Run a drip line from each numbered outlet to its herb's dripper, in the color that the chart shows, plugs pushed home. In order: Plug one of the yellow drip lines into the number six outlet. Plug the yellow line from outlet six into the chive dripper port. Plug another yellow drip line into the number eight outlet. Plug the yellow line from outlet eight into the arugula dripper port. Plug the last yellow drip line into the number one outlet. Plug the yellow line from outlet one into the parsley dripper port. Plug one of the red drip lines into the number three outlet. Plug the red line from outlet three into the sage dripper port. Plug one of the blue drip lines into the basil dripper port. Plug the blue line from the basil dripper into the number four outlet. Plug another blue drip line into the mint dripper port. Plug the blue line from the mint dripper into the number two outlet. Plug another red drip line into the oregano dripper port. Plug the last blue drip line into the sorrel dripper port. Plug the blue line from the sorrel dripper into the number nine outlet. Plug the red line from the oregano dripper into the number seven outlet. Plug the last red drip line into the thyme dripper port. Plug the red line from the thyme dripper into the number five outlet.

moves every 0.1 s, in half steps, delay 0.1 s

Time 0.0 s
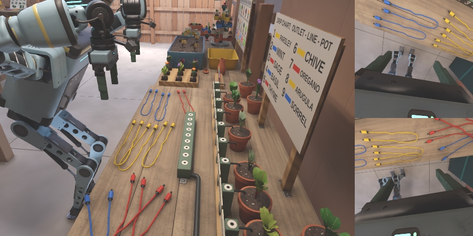C529 R448569418500600500499500400110e376531397 L453571517500600499500499400110e438530591

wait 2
L497500499496498501500
L494500496493496505500
L492500495490494508500
L488500492487490511500e501502515
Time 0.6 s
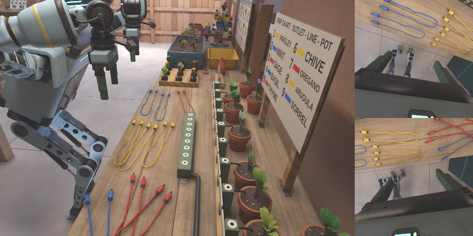C529 R448569418500600500499500400110e376531397 L452571517497600496502496400110e439531592

L485498489484488515500e501500519
L480494488479484519500e503504525
L477490485477480524500e505510530
L476486483474478527500e504510533
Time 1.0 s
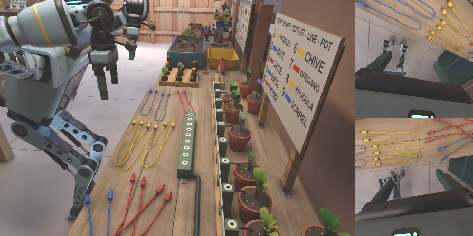C529 R448570418500600500499500400110e376531397 L448570514486597481514483402110e439532597

L476478481471476530500e504512537
L474472482470472535500e502514544
L474462482469466542500e503518546
L478452483467464547500e502522551
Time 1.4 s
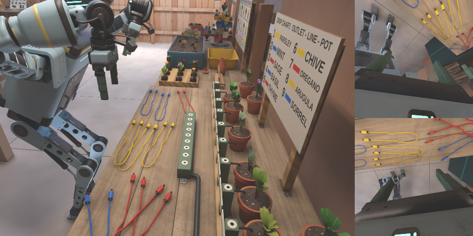C529 R448570418500600500499500400110e376531397 L443565510470585457539469413110e440534605

L484442487467462553500e500522551
L492434490468458557500e497522555
L503424497469456563500e494526558
L515416505469456570500e491528561
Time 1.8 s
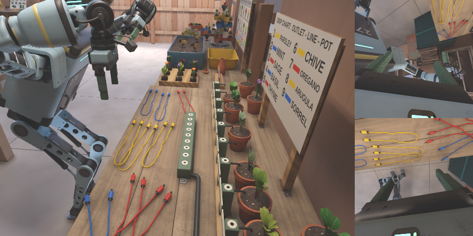C529 R448569418500600500499500400110e376531397 L440551507459555427575475439110e440539616

L527414513468456574500e488528563
L541414523469454580500e484530564
L559420535471454586500e481532563
L574426549470456589500e477536564
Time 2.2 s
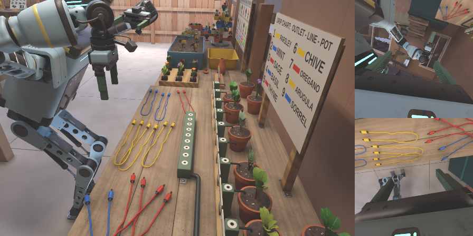C529 R448570418500600500499500400110e376531397 L448532511469512406594517471110e437544630

L586438561469456593500e474534561
L595454575469458598500e468530562
L602474587469460598500
L604498597469460599500
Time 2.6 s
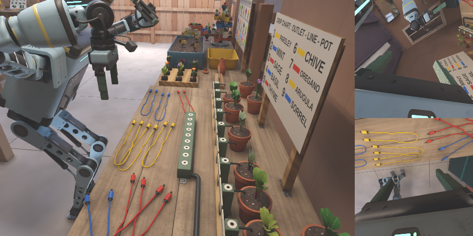C529 R448570418500600500499500400110e376531397 L467520527506479402566574488110e431551644

L600522605468460602500
L592546611466462603500
L580566613468462600500
L564572612471460592500e451520545
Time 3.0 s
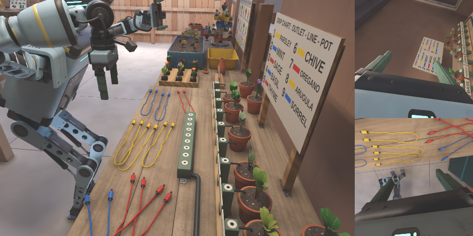C529 R448569418500600500499500400110e376531397 L488527551552479417500597475110e421558657

L544562610476460578500
L527550603483460567500
L509540597488462558500
L494546592490464557500
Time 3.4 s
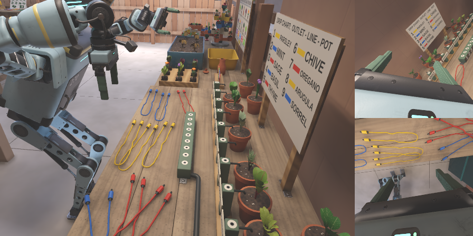C529 R448569418500600500499500400110e376531397 L496540574579505439458577452110e410560665

L480552587491468555500
L466554579493470554500
L457554572492472552500
L448552565493476550500
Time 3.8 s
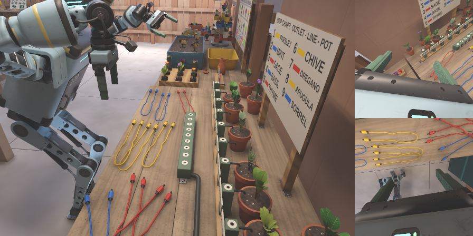C529 R448569418500600500499500400110e376531397 L490552593583536458444552435110e400559671

L439550558495480549500
L434548551496482546500
L434544545499484541500
L433538538500486539500
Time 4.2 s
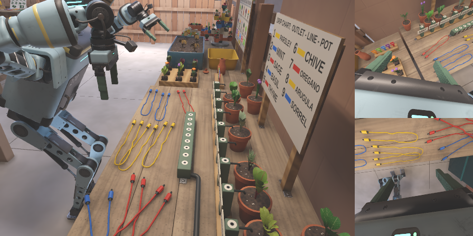C529 R448569418500600500499500400110e376531397 L476563605571562468441528424110e391560674

L433532532499488537500
L436528529500490534500
L439524525501492530500
L444520521501494525500
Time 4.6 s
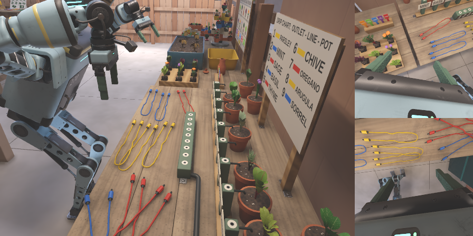C529 R448569418500600500499500400110e376531397 L461570612555579473442512419110e385562676

L451516517500496523500
L458512514501496519500
L468510510501498515500
L475508507501498513500
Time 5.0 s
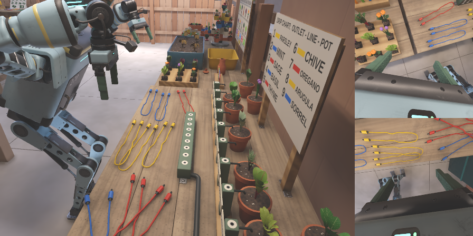C529 R448569418500600500499500400110e376531397 L451573616542587475444503417110e381563677

L483506506501498508500
L491502504500500504500
hold
hold
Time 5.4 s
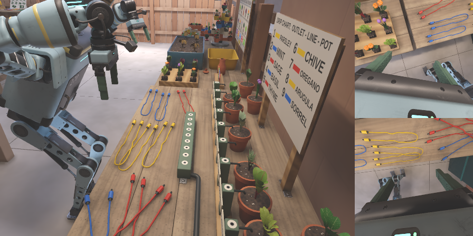C529 R448569418500600500499500400110e376531397 L447574617538589475445500417110e379563678

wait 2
R499500498
R496500495500502500500
R493500492502502499500
R490502491501502497500e485504495
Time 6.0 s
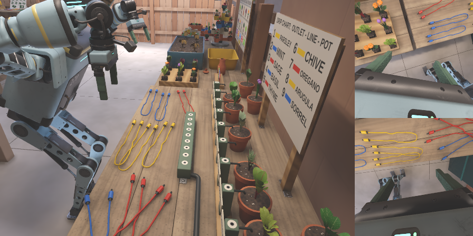C529 R447569418500600500498500400110e375532397 L447574617538589475444500417110e380563678

R489502489501504497500e483504494
R487502488501504497500e482510492
R484504487504504499500e479516491
R484504485506506498500e477518490
